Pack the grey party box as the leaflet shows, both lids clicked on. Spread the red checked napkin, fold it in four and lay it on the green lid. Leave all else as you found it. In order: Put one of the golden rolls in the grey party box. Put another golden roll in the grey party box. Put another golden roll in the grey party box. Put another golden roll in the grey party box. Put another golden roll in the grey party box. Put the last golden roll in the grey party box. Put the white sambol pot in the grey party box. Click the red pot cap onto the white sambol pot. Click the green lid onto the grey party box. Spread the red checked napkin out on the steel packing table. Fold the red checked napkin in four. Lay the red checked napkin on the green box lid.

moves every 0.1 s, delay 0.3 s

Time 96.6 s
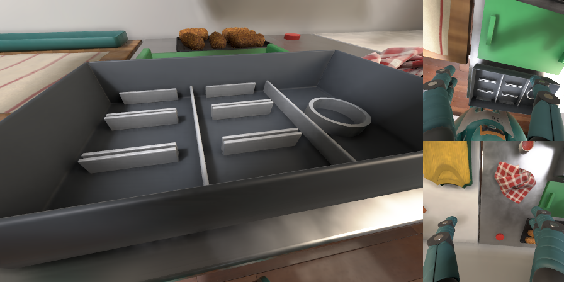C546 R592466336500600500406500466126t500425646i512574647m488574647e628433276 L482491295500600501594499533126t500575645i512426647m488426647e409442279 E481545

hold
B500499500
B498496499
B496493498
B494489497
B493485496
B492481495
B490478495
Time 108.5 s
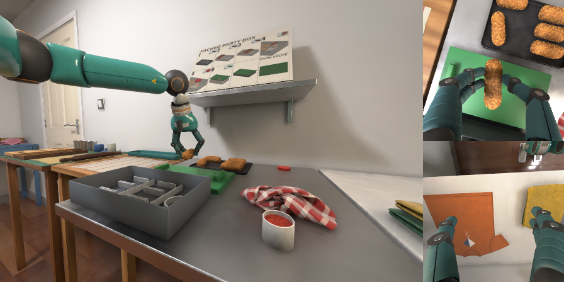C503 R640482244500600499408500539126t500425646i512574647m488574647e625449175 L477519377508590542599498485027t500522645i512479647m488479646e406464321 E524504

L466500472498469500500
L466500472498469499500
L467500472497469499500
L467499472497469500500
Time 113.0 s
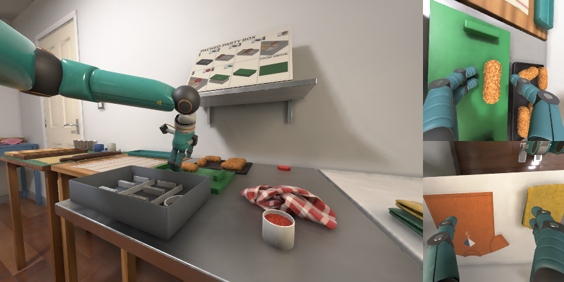C503 R640481244500600499408500539126t500425646i512574647m488574647e625449175 L474527375485580559538450578065t500543646i512459647m488461647e410470324 E524504

L498487497498508503500m500501500
L499495499498506502500
L500499500498504501500
L500500500499504501500
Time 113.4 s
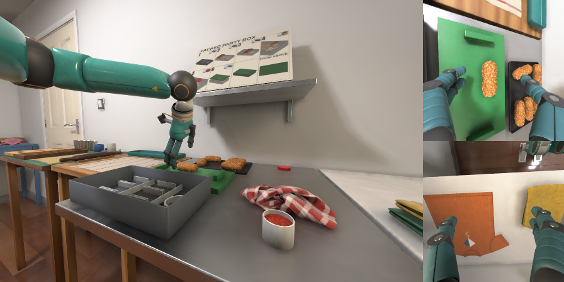C503 R640481244500600499408500539126t500425646i512574647m488574647e625449175 L473518374487580558544452576097t500557646i512444647m488441646e408466322 E524504

L500500500499504501500
L500501500498505501500
L500501500497509502500
L500501499496514504500
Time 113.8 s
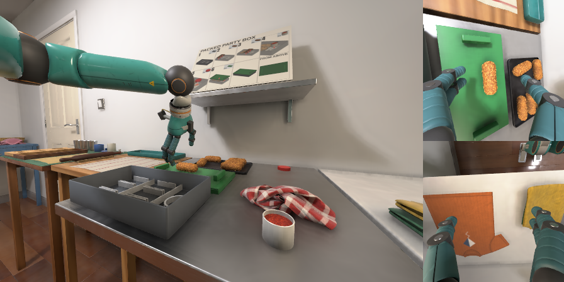C503 R640481244500600499408500539126t500425646i512574647m488574647e625449175 L473517373490581557551455573097t500558646i512444647m488443647e406465321 E524504

L499501499495519506500
L499502499493522507500
L500502499493523507500
L500501499493524506500e494493496
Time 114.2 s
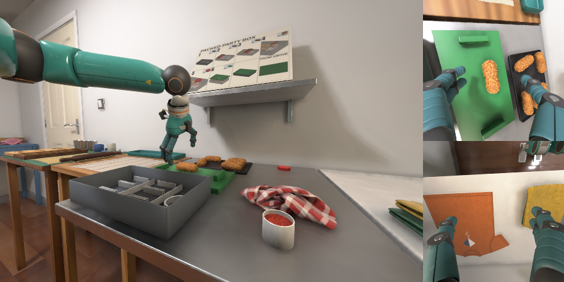C503 R640481244500600499408500539126t500425646i512574647m488574647e625449175 L473517373494583555562460568097t500558646i512444647m488443647e404464320 E524504

Re500500500 L500501499493524506500
L500502499493523507500
L500503499492523507500
L501499500493524506500
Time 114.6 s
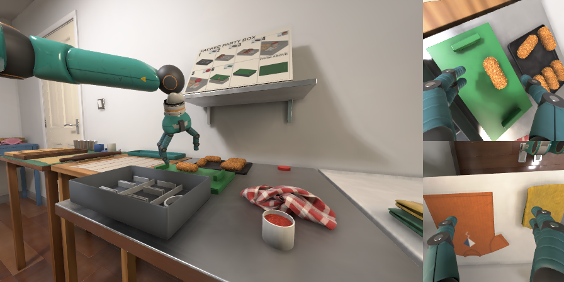C503 R640481244500600499408500539126t500425646i512574647m488574647e625448175 L473518372503588547585473546097t500558646i512444647m488443647e402463318 E524504

L500502499493524507500e504497501
L500502499493523507500
L501502499493523507500
L501503499493524507500
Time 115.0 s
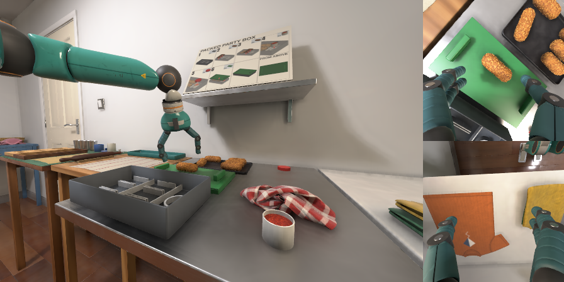C503 R640481244500600500408500539126t500425646i512574647m488574647e625449175 L473519372508593535598486516097t500558646i512444647m488443647e401462318 E524504

L501501499493523506500
L500501499494521506500
L501501499495517505500
L500501500496512504500
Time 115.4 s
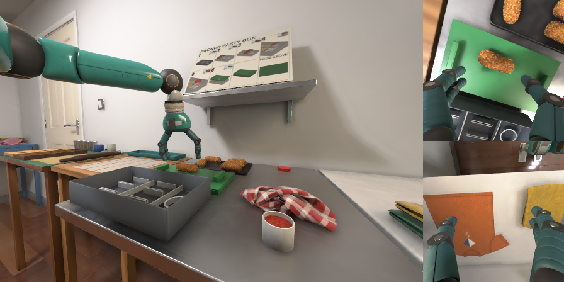C503 R640482244500600499408500539126t500425646i512574647m488574647e625449175 L473521371508597523598496482097t500558646i512444647m488443647e404463319 E524504

L500500500498506502500
L500500500
hold
hold
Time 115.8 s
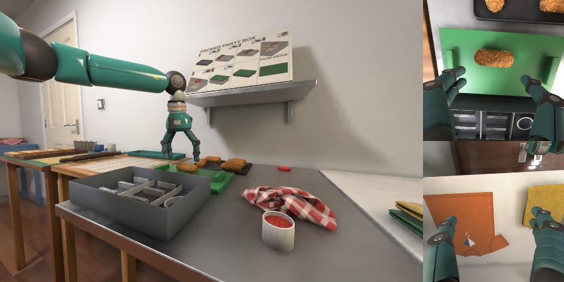C503 R640482244500600499408500539126t500425646i512574647m488574647e625449175 L473521370505599513591501458097t500558646i512444647m488443647e408464322 E524504

L502504506500501500500
L504508511
L506514515500501500500
L506519515500502500500
L504519510
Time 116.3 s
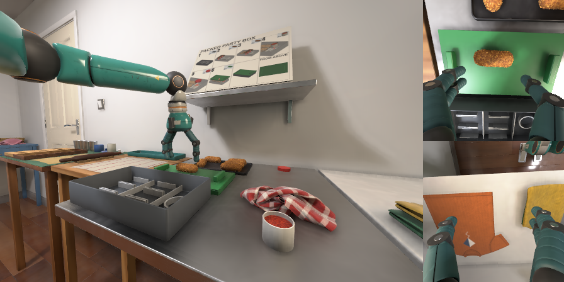C503 R640482244500600500408500539126t500425646i512574647m488574647e625449175 L474522371505599513590501456097t500558646i512444647m488443647e409464322 E524504

L502516505
L501509502
L500503501
hold
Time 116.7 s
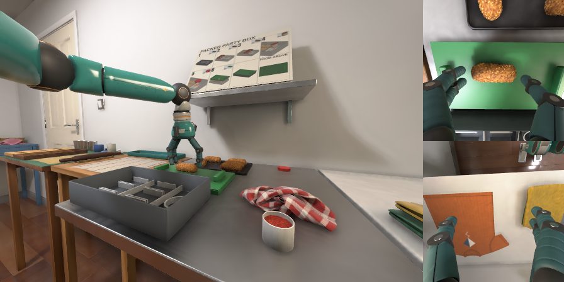C503 R640482244500600499408500539126t500425646i512574647m488574647e625449175 L476529377505599512589501454097t500558646i512444647m488443647e413468324 E524504

hold
Lt500491500i500509500m500508500
Lt500488500i500512500m500512500
Li500512500m500512500
Lt500496500i500512500m500512500
